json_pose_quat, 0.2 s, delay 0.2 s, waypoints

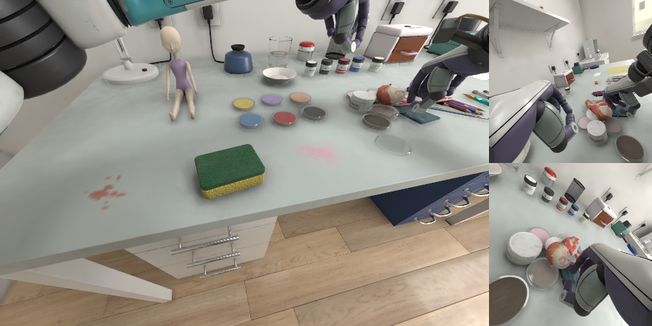R 504 -468 22, 0 -1 -100, 82 -57 0, 1, tips 18 33 104, 19 62 105, 7 37 86, -8 32 78, -18 33 70. L 581 -324 126, -14 -52 -84, -61 71 -34, 0, tips 17 -40 103, 20 -52 101, 7 -34 78, -8 -30 71, -17 -31 63. Camera 243 -17 209, 67 -15 -73, -21 -98 0
{"right": {"position": [0.504, -0.468, 0.022], "rotation": [0.002, 0.887, 0.461, -0.002], "gripper": 0.001, "thumb": [0.018, 0.033, 0.104], "index": [0.019, 0.062, 0.105], "middle": [0.007, 0.037, 0.086], "ring": [-0.008, 0.032, 0.078], "little": [-0.018, 0.033, 0.070]}, "left": {"position": [0.581, -0.324, 0.126], "rotation": [0.153, 0.295, -0.913, 0.238], "gripper": 0.000, "thumb": [0.017, -0.040, 0.103], "index": [0.020, -0.052, 0.101], "middle": [0.007, -0.034, 0.078], "ring": [-0.008, -0.030, 0.071], "little": [-0.017, -0.031, 0.063]}}

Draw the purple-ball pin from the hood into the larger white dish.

{"right": {"position": [0.504, -0.468, 0.018], "rotation": [0.002, 0.888, 0.460, 0.001], "gripper": 0.002, "thumb": [0.018, 0.032, 0.103], "middle": [0.007, 0.036, 0.086], "ring": [-0.008, 0.031, 0.077], "little": [-0.018, 0.032, 0.070]}, "left": {"rotation": [0.151, 0.298, -0.912, 0.236], "thumb": [0.018, -0.042, 0.102], "index": [0.020, -0.050, 0.101], "ring": [-0.008, -0.030, 0.070]}}
